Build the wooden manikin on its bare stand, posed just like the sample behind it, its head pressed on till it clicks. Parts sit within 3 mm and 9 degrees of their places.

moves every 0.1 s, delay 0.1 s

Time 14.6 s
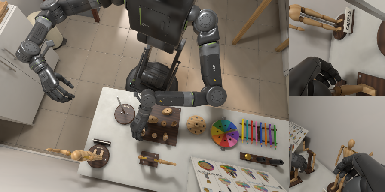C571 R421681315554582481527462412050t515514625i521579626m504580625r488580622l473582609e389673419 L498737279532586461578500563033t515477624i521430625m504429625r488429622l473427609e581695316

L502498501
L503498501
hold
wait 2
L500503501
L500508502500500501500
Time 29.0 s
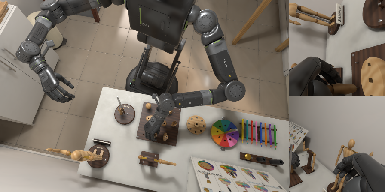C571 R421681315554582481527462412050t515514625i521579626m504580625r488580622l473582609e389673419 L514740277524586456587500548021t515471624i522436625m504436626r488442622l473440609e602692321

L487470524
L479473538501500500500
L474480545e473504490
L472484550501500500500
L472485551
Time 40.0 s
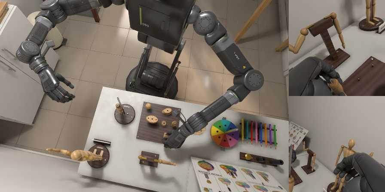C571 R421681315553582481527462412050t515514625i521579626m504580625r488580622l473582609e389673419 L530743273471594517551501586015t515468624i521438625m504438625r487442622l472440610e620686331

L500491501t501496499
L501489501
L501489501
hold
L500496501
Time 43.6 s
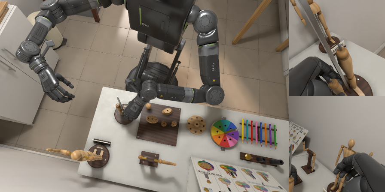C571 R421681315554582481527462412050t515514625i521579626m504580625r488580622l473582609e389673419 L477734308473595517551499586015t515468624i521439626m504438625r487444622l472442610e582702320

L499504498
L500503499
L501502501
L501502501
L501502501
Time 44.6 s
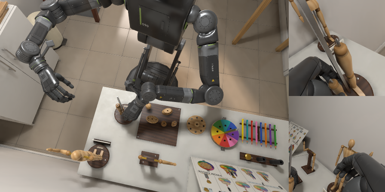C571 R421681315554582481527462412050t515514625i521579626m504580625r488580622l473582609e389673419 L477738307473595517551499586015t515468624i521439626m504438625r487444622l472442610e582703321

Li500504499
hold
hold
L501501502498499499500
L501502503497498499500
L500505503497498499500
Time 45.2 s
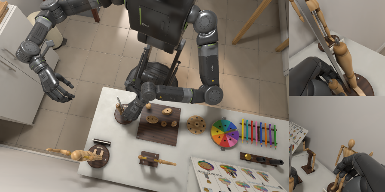C571 R421681315554582481527462412050t515514625i521579626m504580625r488580622l473582609e389673419 L477738307474595515551500586014t515468624i521439626m504438625r487444622l472442610e581703321

L501506501t500496499i500503499
L501505501t500499500i500501500m500501500
Lt500501500i500499500m500499500r500499500l500499500
Li500498500m500498500r500498500l500498500
Lt500502500i500498500m500497500r500497500l500497500
Lt500503500i500497500m500497500r500497500l500497500
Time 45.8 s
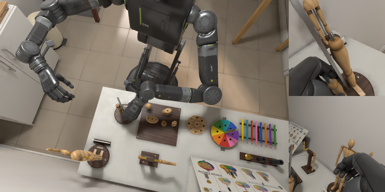C571 R421681315554582481527462412050t515514625i521579626m504580625r488580622l473582609e389673419 L477741308474596513549501587017t514469624i521437626m503437625r487443622l472441610e581705322

Lt500506500i500494500m500495500r500493500l500493500
Lt500507500i500492500m500494500r500491500l500491500
Li500494500r500490500l500491500
L501499500r500492500l500492500
Lt501501500
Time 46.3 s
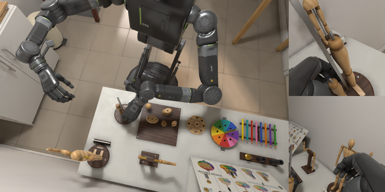C571 R421681315554582481527462412050t515514625i521579626m504580625r488580622l473582609e389673419 L477741308474596513549501587032t514476624i521429626m503430626r487432622l472431610e581705322

hold
L501497500
L503490499
L506480498t500502500i500498500m501498500r500498500l500498500
L508469497t500503500m501497500l500497500
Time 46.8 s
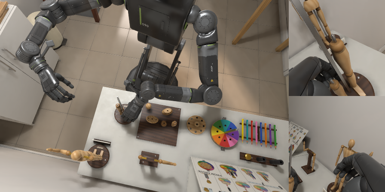C571 R421681315554582481527462412050t515514625i521579626m504580625r488580622l473582609e389673419 L477739307474596513549501587033t515477624i521429626m503429626r487429622l472427610e581704322

L509461497r500498500
L507451497m500499500e500476486
L505445499501500500500
L502440499
L501438501
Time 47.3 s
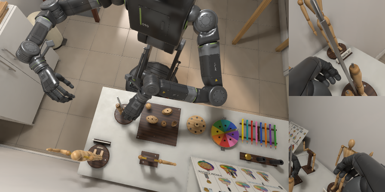C571 R421681315554582481527462412050t515514625i521579626m504580625r488580622l473582609e389673419 L480717306474596514549501587038t515480624i521427626m504427626r487426622l472424610e582695316

L501437501
L501437501e486467487
L501436500e485466488
L501436500501500501500e484464490
L501438501e484464491
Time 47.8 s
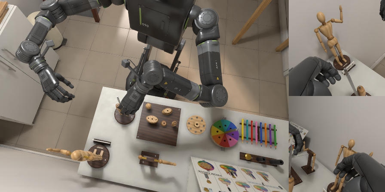C571 R421681315554582481527462412050t515514625i521579626m504580625r488580622l473582609e389673419 L480687306474596514549501587038t515480624i521427626m504427626r487426622l472424610e575681310

L503439500
L511446498500501500500
L522459496500501501500
L533491493
L540522492501500501500
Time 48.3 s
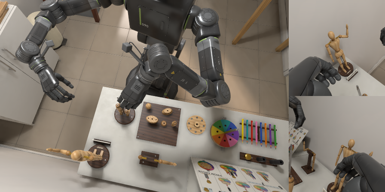C571 R420681315554582481527462412050t515514625i521579626m504580625r488580622l473582609e389673419 L484663305473595515550501587038t515480624i521427626m504427626r487426622l472424610e571665307

L542543491
L541547491
L539548492
L539547492501501501500
L539547492
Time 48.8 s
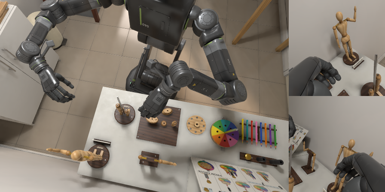C571 R421681315554582481527462412050t515514625i521579626m504580625r488580622l473582609e389673419 L503683301472595516550500587038t515480624i521427626m504427626r487426622l472424610e594678313

L540547492
L540548493
L539546493e549494536
L539546492
R500499501 L539547492
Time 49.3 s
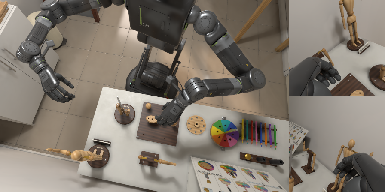C571 R421681315554582481527462412050t515514625i521579626m504580625r488580622l473582609e389673419 L522706297471594517551500586038t515480624i521427626m504427626r487426622l472424610e620683329

L539548493501500501500
L538546493
L535544493
L529541495
L518534497
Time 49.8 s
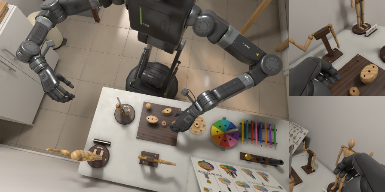C571 R421681315554582481527462412050t515514625i521579626m504580625r488580622l473582609e389673419 L540729293471594518551500586038t515480624i521427626m504427626r487426622l472424610e635675343

L508524499
L501513500
L500505501500501500500
hold
hold
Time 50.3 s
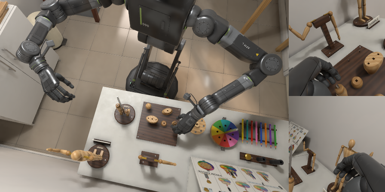C571 R421681315553582481527462412050t515514625i521579626m504580625r488580622l473582609e389673419 L543738292471594518552500586038t515480624i521427626m504427626r487426622l472424610e636675345

hold
hold
hold
L498498501
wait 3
L500504500
L500510500499499500500
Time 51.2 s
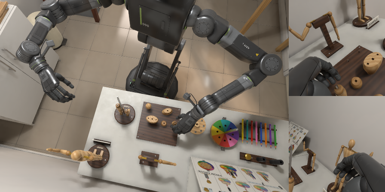C571 R421681315553582481527462412050t515514625i521579626m504580625r488580622l473582609e389673419 L543737292471594518552500586038t515480624i521427626m504427626r487426622l472424610e636675345

L500514501
L500513501
L500511500
L499509501
L500506501
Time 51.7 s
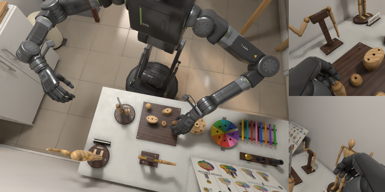C571 R421681315553582481527462412050t515514625i521579626m504580625r488580622l473582609e389673419 L543743292470594517551500586038t515480624i521427626m504427626r487426622l472424610e635678345

hold
hold
Lt500497500i500504500m500503500r500503500l500501500
Lt500491500i500506500m500509500r500509500l500507500
Lt500489500i500506500m500508500r500506500l500511500
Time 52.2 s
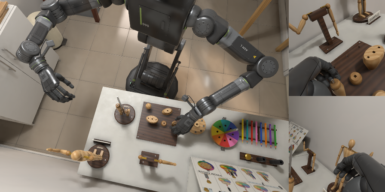C571 R421681315553582481527462412050t515514625i521579626m504580625r488580622l473582609e389673419 L543745292470594517551500586037t515479624i521428626m504427626r487427622l472424610e635679345

Lt500495500i500506500r500506500
Lt500496500i500506500m500504500r500504500
Lt500498499i500503499m500502499r500507500l500505500
Lt500495498
hold
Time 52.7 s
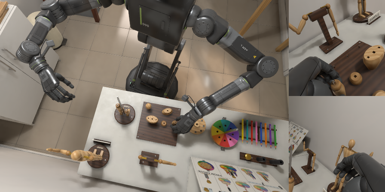C571 R421681315553582481527462412050t515514625i521579626m504580625r488580622l473582609e389673419 L543745292470594517551500586021t515472625i521435626m504436626r487437622l472435610e635679345

L500498500t501493499i500504500m500503500r500503500l501503500
L500495500i500504499
L500491500m500504499
L500489501
L500490501
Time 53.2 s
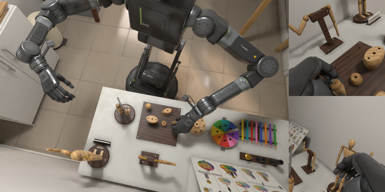C571 R421681315553582481527462412050t515514625i521579626m504580625r488580622l473582609e389673419 L543744292470594517551500586020t515471624i521435625m504436626r487442622l473440610e635678345

L499494501
L499497501
hold
hold
L500490501
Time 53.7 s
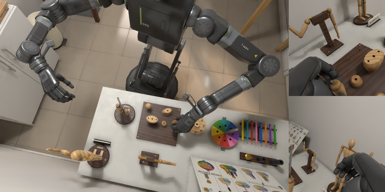C571 R421681315553582481527462412050t515514625i521579626m504580625r488580622l473582609e389673419 L543741292470594517551500586020t516471625i521435625m504436625r487442622l473440610e635677345

L498481501
L488471504
L475468507500500499500
L460470511
L450475513500501499500
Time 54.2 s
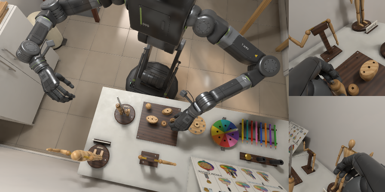C571 R421681315553582481527462412050t515514625i521579626m504580625r488580622l473582609e389673419 L537731294471594517551500586020t516471625i521435625m504436625r487442622l473440610e634677343

L445478515500501499500
L445480516t499494498e454532470
L445480516500500499500e449526469
L445480516500500499500
L446479515500500499500
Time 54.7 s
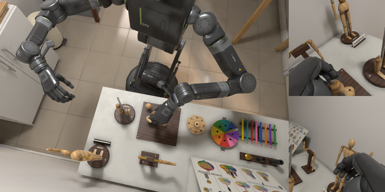C571 R421681315553582481527462412050t515514625i521579626m504580625r488580622l473582609e389673419 L511721301473595517551499586020t515471624i521435625m504436625r487442622l473440610e615692330

L446480515500500499500
L447481515500500499500
L450482515
L458488511500500499500
L467496506
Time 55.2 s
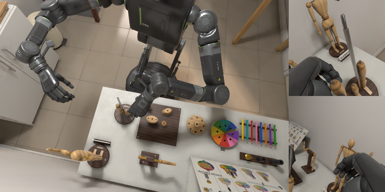C571 R421681315554582481527462412050t515514625i521579626m504580625r488580622l473582609e389673419 L485712308474595518551498586020t515471624i521436625m504436626r487442622l473440610e586698319

L480504502
L491508499
L498507499
hold
hold
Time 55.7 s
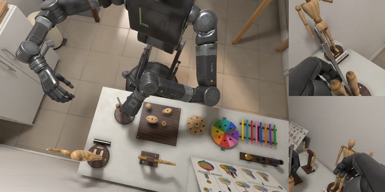C571 R421681315554582481527462412050t515514625i521579626m504580625r488580622l473582609e389673419 L477714308475595518551497586020t515471624i521436625m504436626r487442622l473440610e575699318

hold
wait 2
L503499500
hold
hold
Lt501494499i499503500
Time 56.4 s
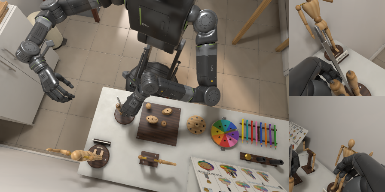C571 R421681315554582481527462412050t515514625i521579626m504580625r488580622l473582609e389673419 L478714308475595518551497586020t515471624i521436625m504436626r487442622l473440610e576699318

hold
hold
L500501499
L498503498
L498504498
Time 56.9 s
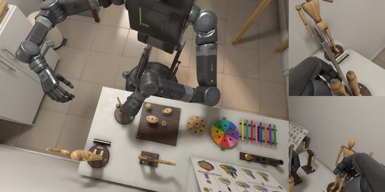C571 R421681315554582481527462412050t515514625i521579626m504580625r488580622l473582609e389673419 L477715308475595518551497586020t515471624i521435626m504436626r487442622l473440610e576699318

L500502500
L501502501
L502502501
L501502500
L501502500
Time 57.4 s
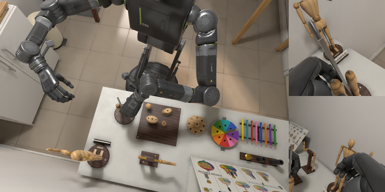C571 R421681315554582481527462412050t515514625i521579626m504580625r488580622l473582609e389673419 L477717307475595518551497586020t515471624i521435626m504436626r487442622l473440610e576700318

L501502500
L502502501
L502501501
hold
hold
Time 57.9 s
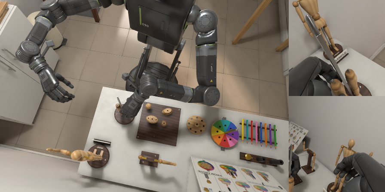C571 R421681315554582481527462412050t515514625i521579626m504580625r488580622l473582609e389673419 L477718307475595518551497586020t515471624i521435626m504436626r487442622l473440610e576701319

L501499500
hold
L501500500500500501500
L502501501499500503500
L502502501499500504500
L502504501
L501504500t500497499i500502499m500501499e504500501
Lt500499500i500501500m500501500e503499500
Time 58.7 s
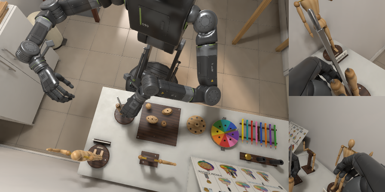C571 R421681315554582481527462412050t515514625i521579626m504580625r488580622l473582609e389673419 L477719307471594517551500586020t515471624i521435626m504436626r487442622l473440610e578702320

L501500500t500501500i500499500m500499500r500499500l500499500
Lt500502500i500498500m500498500r500498500l500498500
Lt500502500i500497500m500497500r500497500l500497500
Lt500503500i500497500m500497500r500496500l500496500
Lt500507500i500492500m500492500r500488500l500489500
